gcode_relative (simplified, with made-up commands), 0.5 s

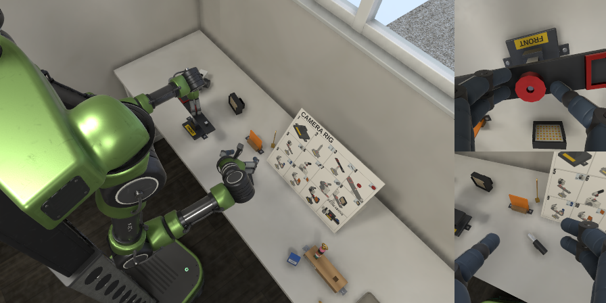R 474 -221 1088, 75 14 -64, 18 -98 0, 69, tips 0 -44 146, 12 42 147, -12 42 147. L 610 145 951, -5 -6 -100, 56 82 -8, 44, tips 0 32 145, 12 -29 146, -12 -30 146. Base. Camera -44 -564 2124, 41 33 -85, 62 -78 0

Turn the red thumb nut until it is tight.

T1 G91 G1 X0.0 Y0.0 Z0.0 A0.0 B0.0 C0.0 S69.6
T2 G91 G1 X-1.9 Y-0.3 Z1.0 A0.0 B-0.3 C55.9 S43.9
